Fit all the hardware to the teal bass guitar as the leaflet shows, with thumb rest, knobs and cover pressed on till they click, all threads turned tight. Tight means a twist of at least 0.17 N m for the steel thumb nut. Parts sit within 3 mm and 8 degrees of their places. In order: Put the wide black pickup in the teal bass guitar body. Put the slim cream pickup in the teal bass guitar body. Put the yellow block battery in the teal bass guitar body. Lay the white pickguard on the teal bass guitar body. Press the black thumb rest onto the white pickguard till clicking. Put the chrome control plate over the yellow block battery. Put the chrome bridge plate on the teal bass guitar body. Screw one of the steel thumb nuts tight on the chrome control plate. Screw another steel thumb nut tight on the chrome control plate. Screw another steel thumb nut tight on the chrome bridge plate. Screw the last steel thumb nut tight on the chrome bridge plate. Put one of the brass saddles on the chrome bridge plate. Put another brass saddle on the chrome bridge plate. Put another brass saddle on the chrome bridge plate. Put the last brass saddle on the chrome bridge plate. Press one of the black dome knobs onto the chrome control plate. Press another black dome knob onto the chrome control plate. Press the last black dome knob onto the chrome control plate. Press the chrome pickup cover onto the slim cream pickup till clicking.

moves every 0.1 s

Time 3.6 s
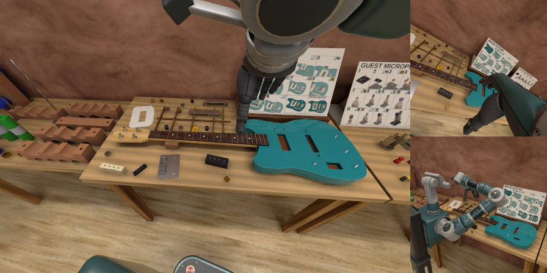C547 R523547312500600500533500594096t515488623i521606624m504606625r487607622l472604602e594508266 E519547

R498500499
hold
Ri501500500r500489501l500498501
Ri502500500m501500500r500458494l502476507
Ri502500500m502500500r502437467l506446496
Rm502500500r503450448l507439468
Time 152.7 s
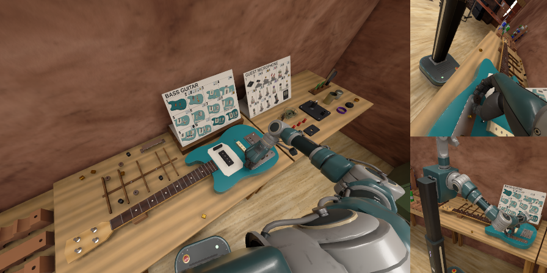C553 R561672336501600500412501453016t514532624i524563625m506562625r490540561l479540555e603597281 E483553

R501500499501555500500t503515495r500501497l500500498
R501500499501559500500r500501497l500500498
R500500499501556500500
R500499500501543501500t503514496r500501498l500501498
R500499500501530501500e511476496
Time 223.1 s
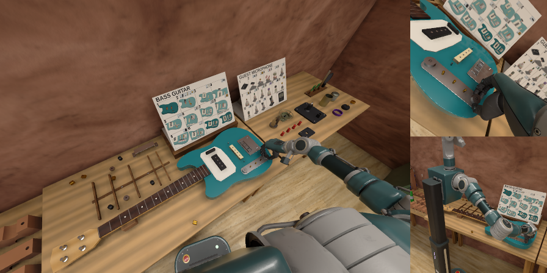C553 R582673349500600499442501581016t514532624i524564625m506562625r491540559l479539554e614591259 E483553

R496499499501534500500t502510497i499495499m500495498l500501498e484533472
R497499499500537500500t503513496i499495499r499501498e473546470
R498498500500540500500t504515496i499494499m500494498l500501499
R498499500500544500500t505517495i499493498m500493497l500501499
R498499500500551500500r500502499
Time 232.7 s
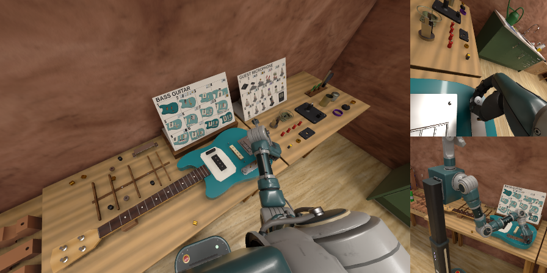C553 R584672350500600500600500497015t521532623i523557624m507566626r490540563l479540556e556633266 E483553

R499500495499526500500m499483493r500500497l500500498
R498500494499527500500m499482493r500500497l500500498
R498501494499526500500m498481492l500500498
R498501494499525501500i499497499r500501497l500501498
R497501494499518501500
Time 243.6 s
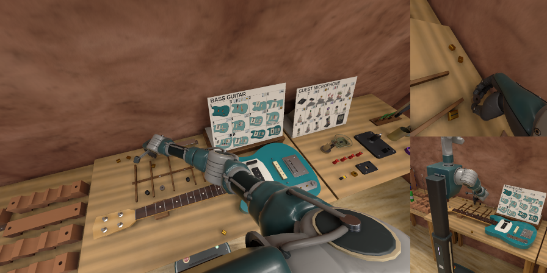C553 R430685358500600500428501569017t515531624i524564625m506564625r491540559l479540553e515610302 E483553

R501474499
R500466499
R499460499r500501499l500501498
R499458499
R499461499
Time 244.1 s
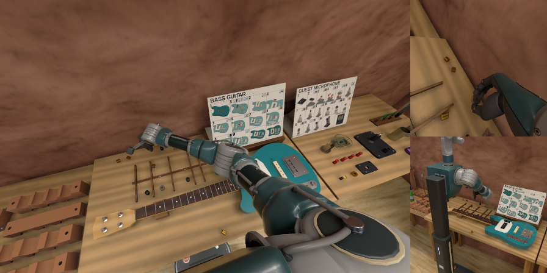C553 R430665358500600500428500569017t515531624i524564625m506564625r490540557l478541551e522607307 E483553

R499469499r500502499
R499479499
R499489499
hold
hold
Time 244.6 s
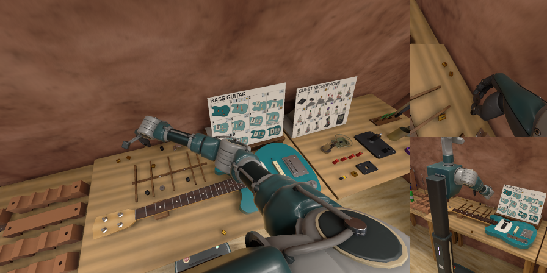C553 R430658358500600500428501569017t515531624i524564625m506564625r490542556l478542551e524605309 E483553

B499499500
R500499499 B495492499
B488480499
R502498498500500500500 B480468498
R505498498 B474459497
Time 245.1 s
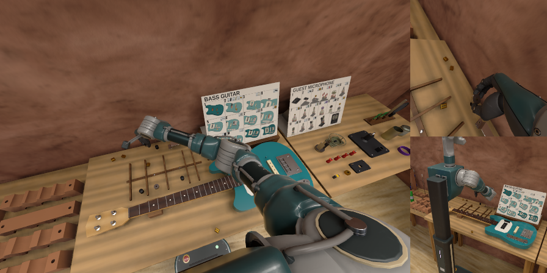C553 R431658357501600499428501569017t515531624i524564625m507564625r490542556l478542551e523605310 E483553

Rt502512496r499501499 B472456496
B475460497
B481470498
B489483499
hold
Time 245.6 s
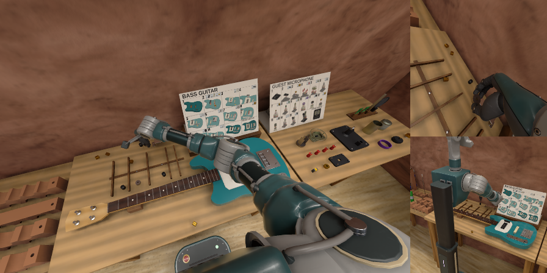C553 R428658358500600499428501569017t515531624i524564625m506564625r489543556l478542551e521605310 E483553

hold
hold
hold
R504498498500500500500
hold
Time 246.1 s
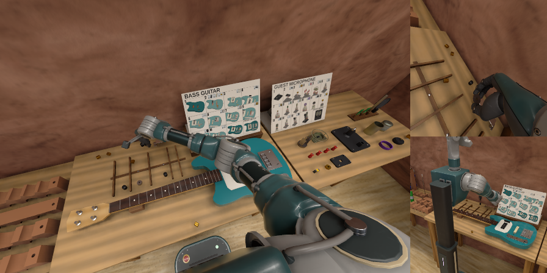C553 R430658358501600499428501569017t515531624i524564625m507564625r489543556l478542551e524605309 E483553

hold
hold
hold
R509499497500499500500
R521499496500498500500
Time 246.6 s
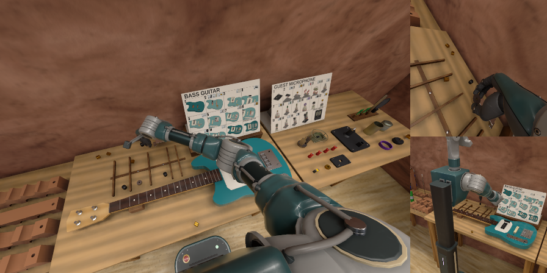C553 R433658357501600499427501568017t515531624i524564625m507564625r489543556l478542551e525605310 E483553

R536500494500497500500
R547500493500495500500
R557502492500494500500t502513496i498493498
R561501492500494500500t503514496i498492498m499494498
R562502491500495500500t503516495i498491497m499493497e561494494
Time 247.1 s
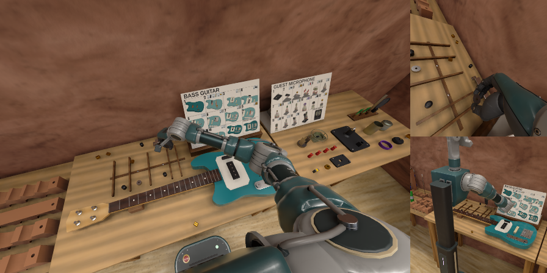C553 R457658354501600500421501562017t516531624i524564625m506564625r489543556l478542551e552608308 E483553

R561502492499494500500t502517495i499490497
R560503492499494499500
R560502492500494500500m500494498
R561503491500494500500
R562503492500494500500
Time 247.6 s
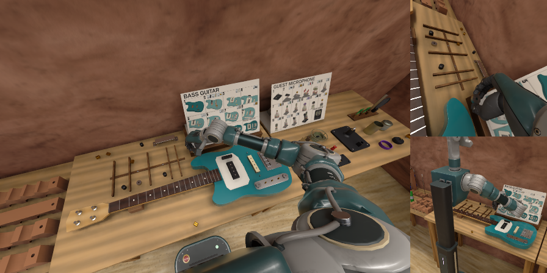C553 R493659349501600500414501552017t516532624i524564625m506563625r489543556l478542551e582600301 E483553

R561504493500494500500
R561504493499495499500
R561503492499495499500
R561503492500494500500
R562504492500494500500
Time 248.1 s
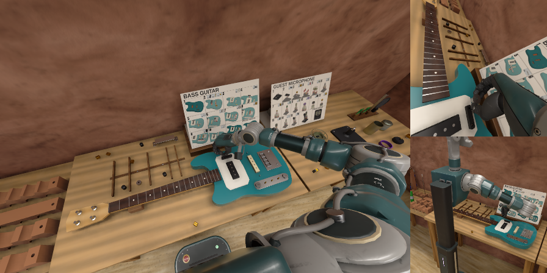C553 R522661346501600500410501543017t516532624i524564625m506563625r489543556l478542551e604585290 E483553

R562503492500494499500
R562503492500494499500
R561503492500494500500
R561503492500494500500
R561502492500494499500t500516495i498490497
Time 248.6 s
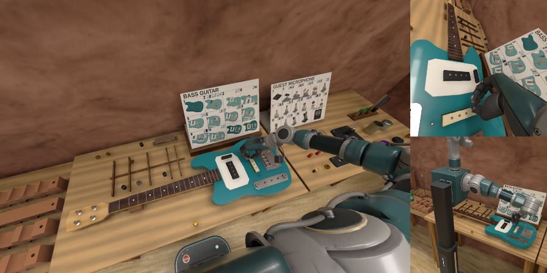C553 R559663342501600500405501532017t516532624i524564625m506563625r489543556l478542551e615571280 E483553

R561502492500494499500
R560502492500494500500
R557501493500494500500t501514496i498491498m500494498
R552501494500495500500t501511497i499493498m500496499
R538503494500496499500
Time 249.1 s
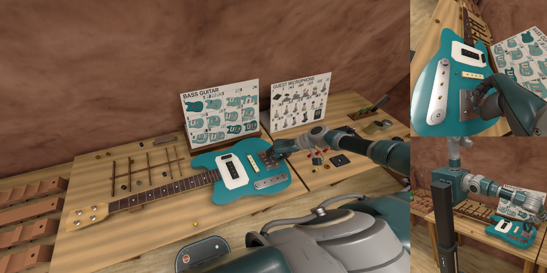C553 R587664340501600500403501523017t514531624i524564626m506564625r489543556l478542551e618564275 E483553

R523504496500497499500
R510502498m500495498
hold
R499500498
Rt502513496
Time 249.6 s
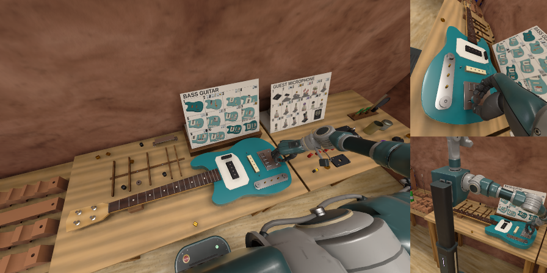C553 R593665339501600500402501521017t514531624i524563625m506564625r489543556l478542551e618565275 E483553

hold
hold
hold
R498498499
hold
hold
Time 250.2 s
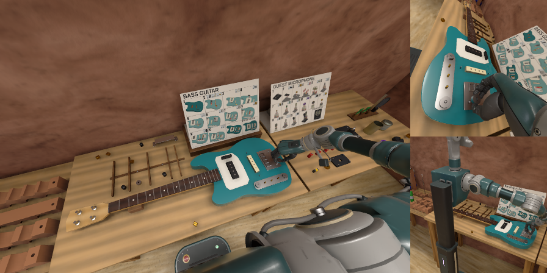C553 R593665339502600500402502521017t514532624i524564625m506564625r489543556l478542551e618565275 E483553

hold
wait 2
Re500507497
R500499498e500511495
Re500513493
Re500514492
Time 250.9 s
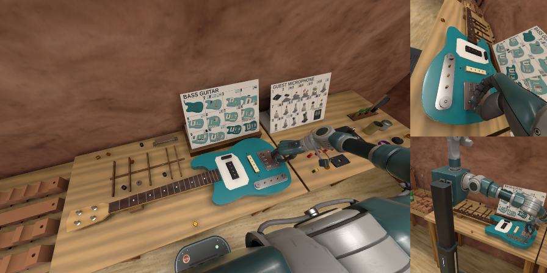C553 R593666339502600500402502520017t514532624i524564625m506564625r489543556l478542551e618568273 E483553

R499500498e500516490
Re500518489
R499499498e498523488
Rt503512497i498492498m500494498e497525486
R499499498e495528486
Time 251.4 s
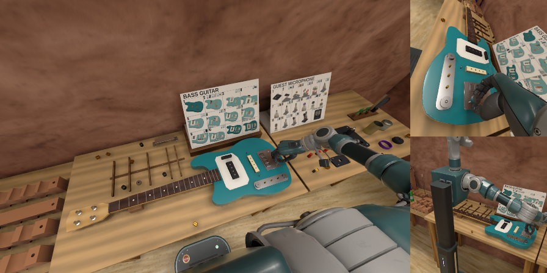C553 R593665339502600500402502520017t515531624i524564625m506563625r489543556l478542551e618576267 E483553

R499500498500500501500e493529487
R499499498e490532488
R498499498e487534489
Re485534491
R498499499e482534494
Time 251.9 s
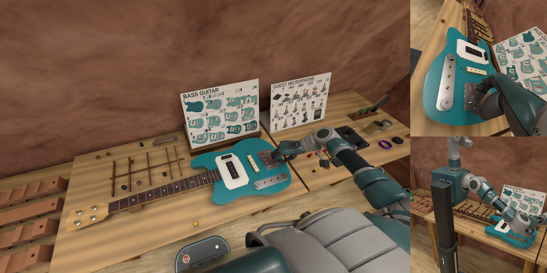C553 R593665339501600500402501520017t516531624i523564626m506563625r489543556l478542551e613593260 E483553

R498500499t500513496m500496498e480533496
Re486521499
hold
hold
hold
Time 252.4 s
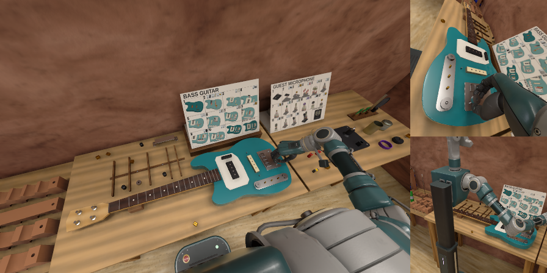C553 R593665339501600500402501520017t515531624i523564626m506563625r489543556l478542551e607602258 E483553

R500504500499500501500
R501509500
R501509500
R500507499
R499506499
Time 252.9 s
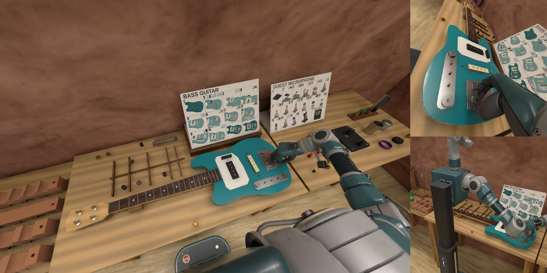C553 R594669339500600499402501520017t515531624i523564626m506563625r489543556l478542551e606603260 E483553

R499507499
hold
hold
Rt501514496i499492497
hold
R499500499500503500500t501513496
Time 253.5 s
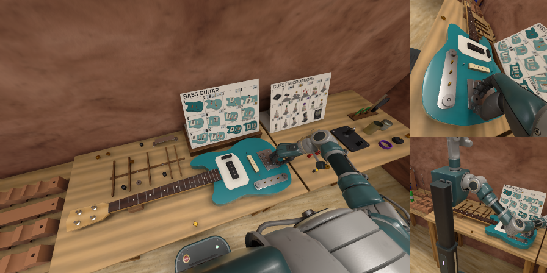C553 R594671339500600499402501521017t515531624i523564625m506563625r489543556l478542551e605604261 E483553

R499500498500516500500
R498500498501531500500
R498501498501544500500t502515496i499492498
R498500498500551500500t502516495i499491498m500494498
R499500499500553500500t503516495i499492498e487514459
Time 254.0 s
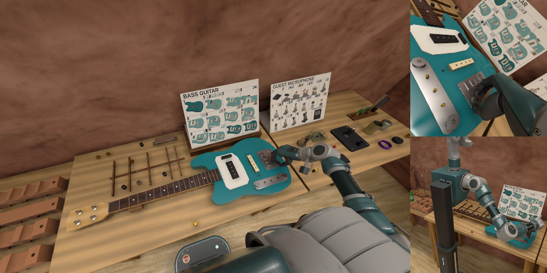C553 R593671339500600499431501572017t513532624i524563625m506564625r489543556l478542551e604607245 E483553

R498500499500551500500m500493498
R498500499500551500500t505516495i498492497e467529474
R498500500500551500500
R498500500500552500500e437545495
R499500501500556500500
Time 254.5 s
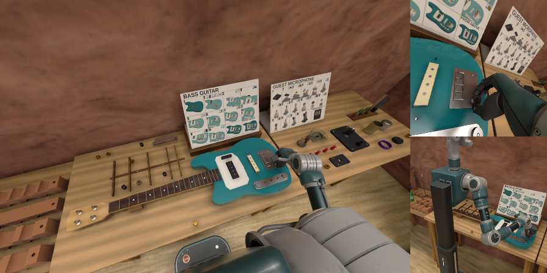C553 R594671339499600500528500596017t514532624i524563625m506564625r489543556l478542551e584624233 E483553

R499500501499559499500
R499500500498558499500e436526534
R500500500498558500500e471511537
R501500500499559499500e492502541
R502500499499560499500e493499548
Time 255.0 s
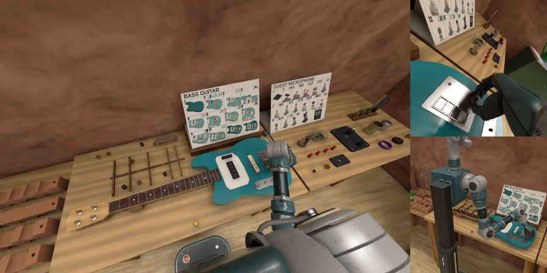C553 R595671339499600501598501521017t514531624i524562625m506563625r489543556l478542551e560635249 E483553

R502500499499560499500
R501500499498559499500t503513497i499495499m500496499e474493559
R500500499498552499500t501505499i500499500m500499500
R500500499499539500500t500501500i500501500m500501500
R500500498499509500500t501500500i500502500m500502500
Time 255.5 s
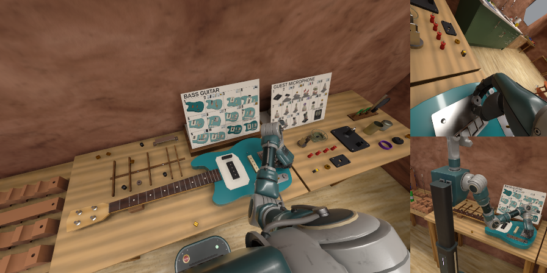C553 R596671339500600501580501440018t513529625i524562625m506563625r489543556l478542551e550632274 E483553

R500499498500478500500t501499500i500503500m500502500
R500499498500457500500t501499500i500503500m500502500
R500498498501447500500t500499499e531507448
R499499498501443500500
R499499499501441500500t499501499
